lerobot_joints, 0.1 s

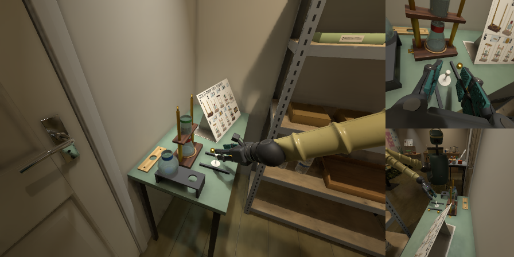R joints 145 50 23 138 19 26 99, 653 -170 809, 69 44 -58, 55 -84 1, 42. Torso joints 405. Head -3 33. Camera 139 -5 1274, 84 -4 -54, -5 -100 0
{"j1.pos": 145.4, "j2.pos": 50.3, "j3.pos": 22.6, "j4.pos": 138.0, "j5.pos": 19.3, "j6.pos": 25.8, "j7.pos": 99.0, "grip.pos": 38, "t1.pos": 405.0, "pan.pos": -3.0, "tilt.pos": 33.0}

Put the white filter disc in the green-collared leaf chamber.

{"j1.pos": 142.0, "j2.pos": 49.6, "j3.pos": 24.9, "j4.pos": 136.5, "j5.pos": 18.3, "j6.pos": 26.6, "j7.pos": 99.7, "grip.pos": 38, "t1.pos": 404.9, "pan.pos": -2.9, "tilt.pos": 33.0}
